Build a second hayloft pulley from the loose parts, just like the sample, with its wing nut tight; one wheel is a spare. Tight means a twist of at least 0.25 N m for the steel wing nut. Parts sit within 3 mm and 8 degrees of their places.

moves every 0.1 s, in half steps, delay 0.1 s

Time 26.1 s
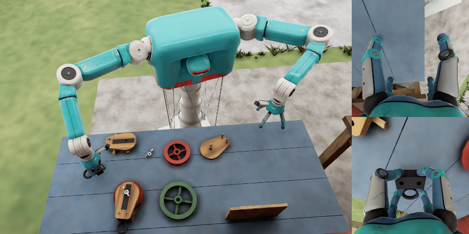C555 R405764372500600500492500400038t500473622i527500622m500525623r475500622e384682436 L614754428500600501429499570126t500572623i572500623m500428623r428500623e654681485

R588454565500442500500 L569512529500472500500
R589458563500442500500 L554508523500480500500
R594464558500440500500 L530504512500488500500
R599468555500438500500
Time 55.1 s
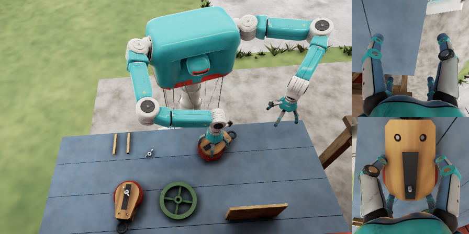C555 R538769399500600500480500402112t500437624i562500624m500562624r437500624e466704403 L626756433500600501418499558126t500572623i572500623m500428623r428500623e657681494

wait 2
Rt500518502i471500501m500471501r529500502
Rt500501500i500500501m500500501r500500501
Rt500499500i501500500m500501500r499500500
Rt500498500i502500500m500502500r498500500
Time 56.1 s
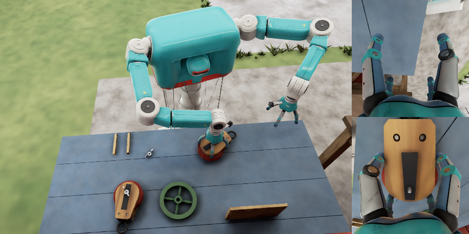C555 R538769399500600500480500402126t500429624i570500624m500570623r430500624e466703402 L626756433500600501418499558126t500572623i572500623m500428623r428500623e657681493

R475438500500498500500t500500499e474460489
R457442499500496500500t500502500m500501500r499500500
R465462499500496500500
hold
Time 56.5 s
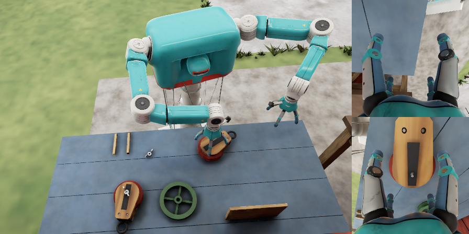C555 R533757398500600500481500402126t500427623i573500624m500573623r427500624e460696400 L626756433500600501418499558126t500572623i572500623m500428623r428500623e657681493

hold
hold
hold
hold
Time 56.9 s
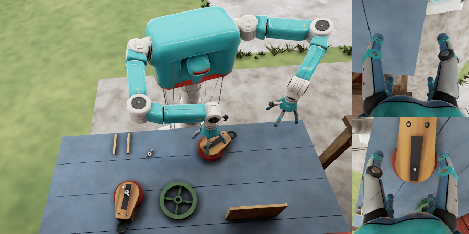C555 R532757398500600500482500402126t500427623i573500624m500573623r427500623e460696400 L626756433500600501418499558126t500572623i572500623m500428623r428500623e657681494

R453494498498494499500t500508500i492500500m500491500r509500500
R406492496498490499500t500512500i488500500m500488500r512500500
R382494494500488500500i490500499m500489499
R386496495502488501500t500509499i491500499m500490499r509500499
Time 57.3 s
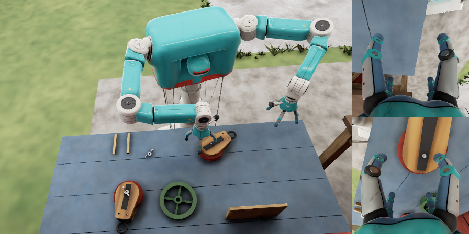C555 R516756397501600499488499401111t500438624i562500624m500562624r438500624e444695400 L626756433500600501418499558126t500572623i572500623m500428623r428500623e657681494

R388496495499488502500t500506499i490500499m500489499r510500499
R386498493499488502500t500505500i489500500m500488500r510500500e394480526
R386500493500488500500t500505500i488500500m500488500r511500500
R388502495500488500500t500507500i488500500m500487500r512500500
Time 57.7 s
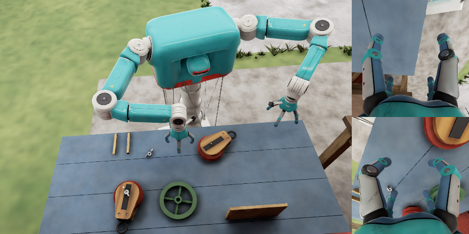C555 R492756396500600499497499400091t500445623i550500623m500549623r449500623e420691405 L626756432500600501418499558126t500572623i572500623m500428623r428500623e657681493

R390512494500488500500t500508500i488500500m500488500r511500500
R392524492502488501500t500508500i488500500m500488500r512500500
R398534494502488501500t500508500i488500500m500488500r512500500
R410538495499490502500t500508500i488500500m500488500r512500500
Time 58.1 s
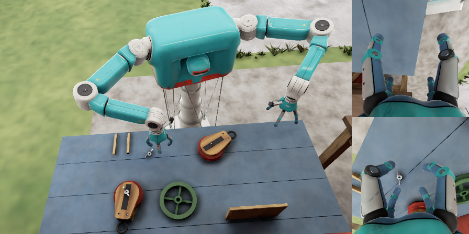C555 R469761394500600500506500400068t500454623i537500623m500536623r462500623e402690416 L626756433500600501418499558126t500572623i572500623m500428623r428500623e657681493

R438542498499494502500t500512500i488500500m500488500r513500500
R465540499500496500500t500512500i492500500m500495500r511500500
R485524500t500512500i494500500m500495500r506500500
Rt500512500i496500500m500497500r504500500
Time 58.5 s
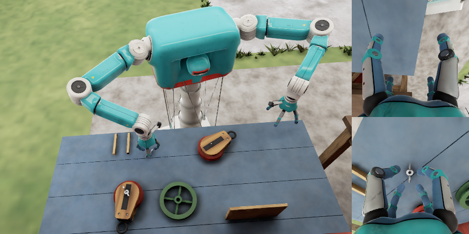C555 R460769393500600500510500400045t500468623i526500623m500526623r475500624e397691421 L626756433500600501418499558126t500572623i572500623m500428623r428500623e657681493

R499498502t500504499i492500498m500492498r508500498
Rt500512495i478500491m500478491r521500491
R500502500t500502499i497500499m500497499r503500499
R499520498500504500500t500511496i488500494m500489495r512500494
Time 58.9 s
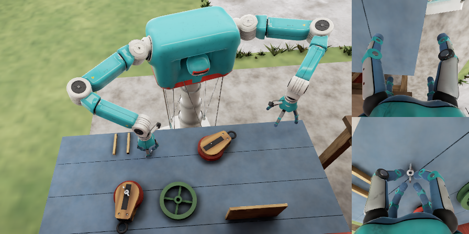C555 R459770393500600500510500400020t500479620i512500619m500512619r488500619e397692421 L626756433500600501418499558126t500572623i572500623m500428623r428500623e657681493

R497540497500506500500t500498503i511500504m500511504r489500504
R497548497498506499500e508520494
R496544499m500510504
R500524500
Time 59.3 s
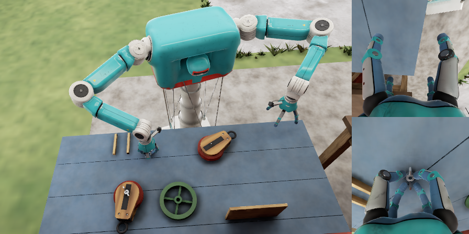C555 R459779393500600499506499400030t500478623i521500622m500521622r479500622e398696420 L626756433500600501418499558126t500572623i572500623m500428623r428500623e657681494

hold
R500498500500500500500
hold
hold
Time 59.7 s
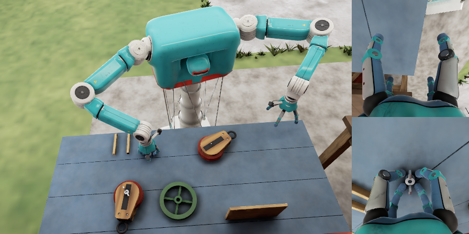C555 R459780392500600499506499400032t500477623i523500623m500523623r477500623e398697419 L626756433500600501418499558126t500572623i572500623m500428623r428500623e657681494

R499496502t500505500i496500500m500496500r504500500 L490494499500484500500t500496500i496500500m500504500r504500500
Rt500506500 L478490498500468500500t500488500i489500500m500511500r512500500
Ri495500500m500495500r505500500 L466484495501450498500i489500500m500511500
Rt500506500i495500500m500495500r505500500 L460482494501434498500t500490499i490500499m500510499r510500499e490494475
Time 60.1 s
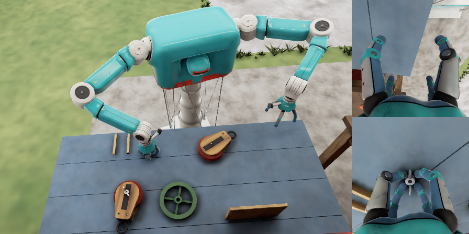C555 R459780393500600499506499400024t500482623i519500623m500519623r480500623e398696419 L622755432500600501408500538112t500563624i563500624m500437624r438500624e657681491

Rt500505500i495500500m500495500r505500500 L452484494500422500500t500494499i497500499m500503499r503500499e489492472
Rt500506500i495500500m500495500r505500500 L446484492500412500500i496500500m500504500r504500500e486494467
Rt500501500i495500500m500497500r505500500 L442486491500408500500t500502501i494500501m500506501r506500501e484498465
Rt500500499i497500500m500500499r501500500 L442490491500408500500t500491502i476500500m500524500r524500500e480502459
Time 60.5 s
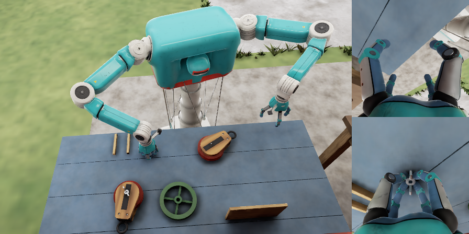C555 R459780393500600499506499400017t500486624i515500624m500516624r484500624e398696419 L611752430500600500403500478101t500557623i557500623m500443623r443500623e654679484

Rt500513493i484500491m500483491r517500491 L442492491500408500500t500499500i499500500m500501500r501500500e481502462
R499494502t500524485i470500478m500469478r530500478 L442494491501406498500t500486500i483500499m500517499r517500499e478500459
R502476501t500530477i463500465m500461466r539500465 L444496491501406498500t500503499i511500499m500489499r489500499
R508454502500494500500t500527479i465500469m500461466 L444500493500406500500
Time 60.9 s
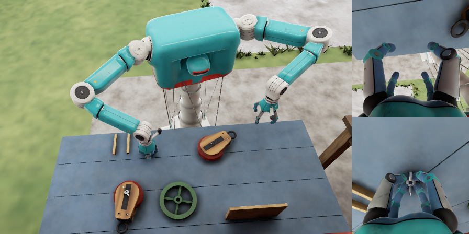C555 R459778393500600499506499400012t500490622i510500621m500516623r485500623e398696420 L598751427500600501439501421080t500549624i544500624m500456624r456500624e649680475

R532448502500476500500t500523483i470500475m500462469r537500469 L444502491500408500500
R561454506500454500500t500517489i477500484m500469478r531500477 L442508491500408500500
R583464505500438500500 L445518490500408500500
R597472507500426500500i477501484m499468478r531501477 L446524492500410500500
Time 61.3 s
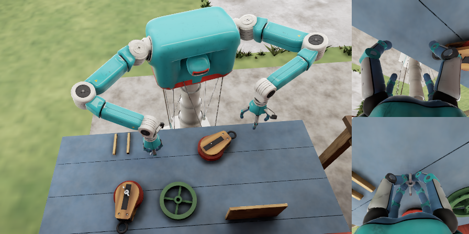C555 R471769393500600499535499406012t500490622i511500621m500516623r485500623e404694414 L586754425500600501502501400098t500556623i556500623m500444623r445500623e642683466

R605474509500422500500i477501484m499468478r531501477 L452526495500420500500
R607474510500420500500e591502454 L458526495500434500500e473516468
R605476509500420500500e594494459 L472528497500454500500
R606476507500420500500i477501484m499468478r531501477 L482526497498470499500
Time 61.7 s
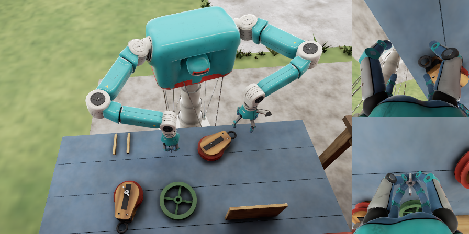C555 R493764395500600500582500442012t500490622i511500621m500516623r485500623e423695404 L577760424500600501549501413098t500556623i556500623m500444623r444500623e636687460

R605476509500422500500i477501484m499468478r531501477 L492518500498484499500
R607474510501420498500i477502484m498468477r531501476
R603476509499422498500i477502484m498468477r531502476
R601476508499422498500t499517489i477502484m498468477r531502476
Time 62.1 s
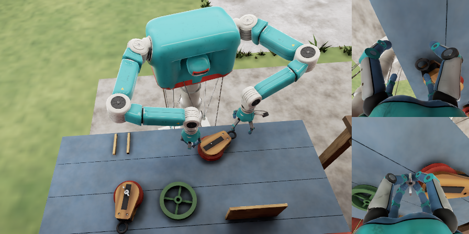C555 R516760396500600500600500497012t500490622i511500621m500516623r485500623e445694400 L577763423500600500555500416098t500556623i556500623m500444623r444500623e636689459

R593478508500430500500t499517489i477502484m498468477r531502476
R583482507500438500500t499517489i477502484m498468477r531502476
R557496505499456498500t499517489i477502484m498468477r531502476
R534508503499472498500t499517489i477503485m498468477r531502476
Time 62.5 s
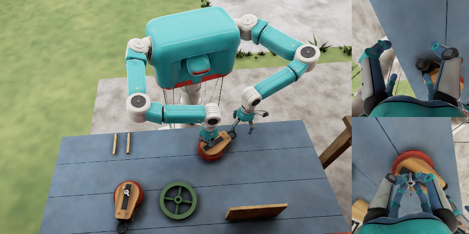C555 R534757397500600500591500541012t500490622i511500621m500516623r485500623e462694400 L577763423500600500555500416098t500556623i556500623m500444623r444500623e636689459

R516510502t499517489i477503485m497468477r531502476
R506502502500496500500i477503485m497468477r531503476
R499498502t499517489i477503484m497468476r531503475
Rt499517489i477503484m497468476r532503475
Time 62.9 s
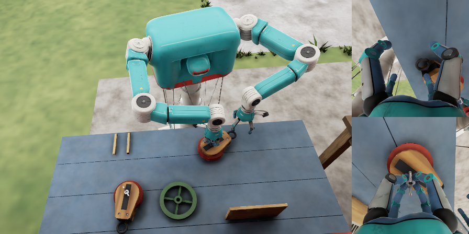C555 R536759398500600500589500546012t500490622i511500621m500516623r485500623e464695401 L577763423500600500555500416098t500556623i556500623m500444623r444500623e636689459

Rt499517489i477503484m497468476r532503475
Rt499517489i477503484m497468476r532503475
R498502501t499517489i477503484m497467476r532503475
R493510502t499517490i478503485m497467476r532503475
R491514502t499516490i478503485m497467476r532503475
R493514502t499516490i478503485m497467476r532503475
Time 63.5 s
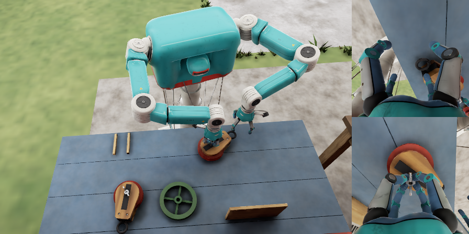C555 R535761398500600500589500546013t500489622i511500622m500516623r485500623e463697401 L577763423500600500555500416098t500556623i556500623m500444623r444500623e636689459

R498512501t499517490i478503485m497467476r532503475
R501510502t499517489i478504485m497467475r532503474e504500501
R499512502t499519487i475503481m497464471r535503470
Rt499522485i471503478m497462467r538503466
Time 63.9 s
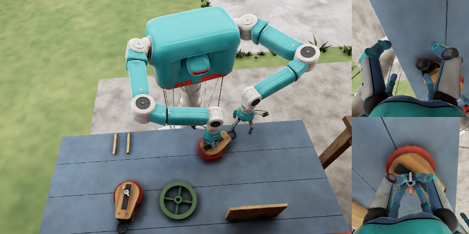C555 R535764398500600500589500546013t500489622i511500622m500515623r486500622e463697401 L577763423500600500555500416098t500556623i556500623m500444623r444500623e636688459

Rt499519487i474504482m497464471r535503471
Rt499521485i471503478m497462467r537503467
Rt499524483i469503474m497460463r539503463
R498500499500522500500t499523483i469503474m497460463r539503463
R500500500499564502500t499523483i469503474m497461465r538503464
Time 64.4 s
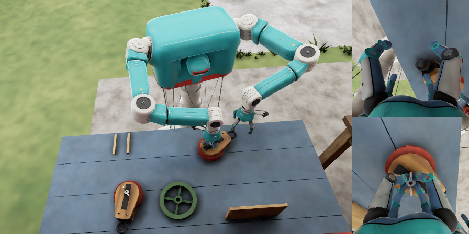C555 R535764398500600500590500544012t500490622i511500621m500515622r486500622e463697401 L577763423500600500555500416098t500556623i556500623m500444623r444500623e636689459

R500500500499594502500t499523483i469503474m497461465r538503464
R498500499502604501500t499523483i469504475m497461465r538503464
R499500498502606501500t499523484i469504475m497461465r538503465
R499500498501606502500t499523484i469504475m497461465r538503465e502504501
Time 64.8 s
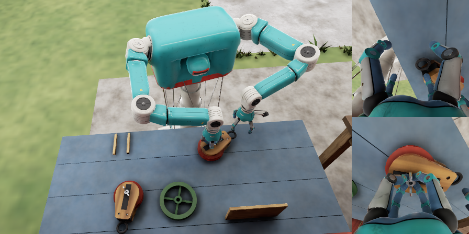C555 R535764398501600501598499480012t500490622i511500621m500516622r486500622e463699401 L577763423500600500555500416098t500556623i556500623m500444623r444500623e636689459

R497500497499606502500t499523484i469504475m497461465r538503465
R495500495499606502500t499523484i469504475m497461465r538503465
R495500495501584502500t499523484i469504475m497461465r538503464
R495500497499544502500t499523484i469504475m497461465r538503464
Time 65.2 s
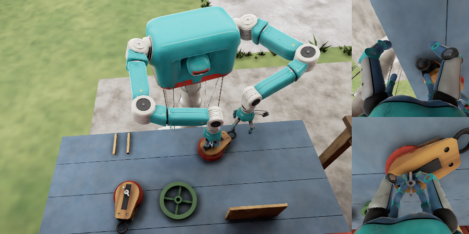C555 R535764398501600500558500419012t500490622i511500621m500515622r486500622e463700401 L577763423500600500555500416098t500556623i556500623m500444623r444500623e636689459

Rt499523484i469504475m497461465r538503464
R494500498500502500500t499522484i470504476m497461465r538503465
Rt499522484i470504476m497461465r538503464
Rt499512493i483502490m498476486r523502485 L496508501
